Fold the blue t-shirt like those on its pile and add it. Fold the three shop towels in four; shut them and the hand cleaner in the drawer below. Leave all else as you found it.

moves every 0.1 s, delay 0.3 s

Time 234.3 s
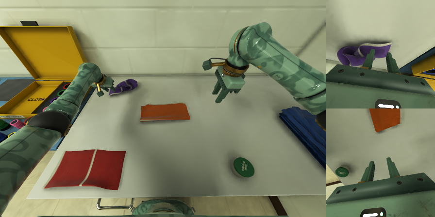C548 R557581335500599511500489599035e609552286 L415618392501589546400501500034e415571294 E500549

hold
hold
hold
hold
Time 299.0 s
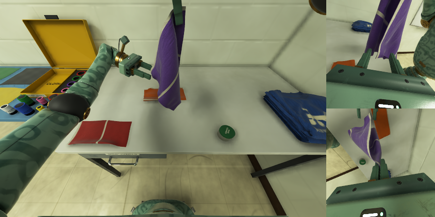C549 R511519347525593528501470596002e551495291 L490564354591522465464500407050e431561302 E500549

L500499500500500500474
hold
L501499499
hold
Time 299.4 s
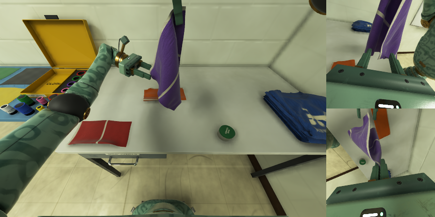C549 R511519347525593528501470596002e551495291 L490564354591522465465500406045e432561302 E500549

L500500499500500500476
hold
hold
hold
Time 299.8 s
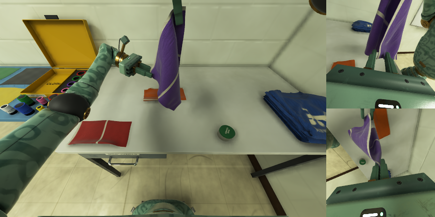C549 R511519347525593528501470596002e551495291 L490564354591522465465500407002e432561302 E500549

hold
hold
hold
hold
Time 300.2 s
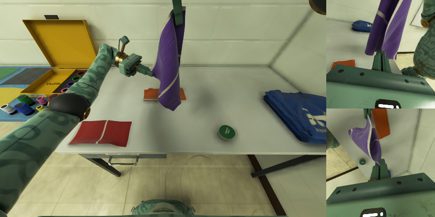C549 R511519347525593528501470596002e551495291 L490564354591522465465500406002e432561302 E500549

hold
hold
hold
hold
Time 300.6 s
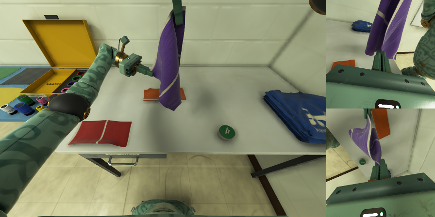C549 R511519347525593528501470596002e551495291 L490564354591522465465500406002e432561302 E500549

hold
R502501499500500501500 L499498499501499502500
R505503500501499503500 L498497500503498504500
R508506501501498504500 L496495500505497506500
R510508502501498505500 L495493500507496508500
R510509502502498505500 L494493500507495508500
